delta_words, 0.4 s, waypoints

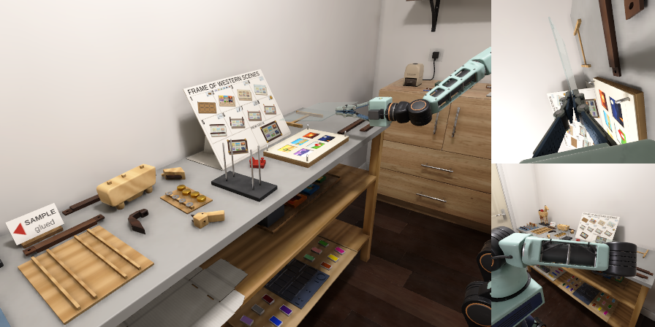R 348 363 1241, -74 11 67, 9 99 -7, 2. Base. Camera 477, -3 41 91, 100 6 0

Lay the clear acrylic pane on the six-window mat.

R left 62 down 28 near 120 tipaway 1 ccw 1 tipleft 1 close 2 B500500500
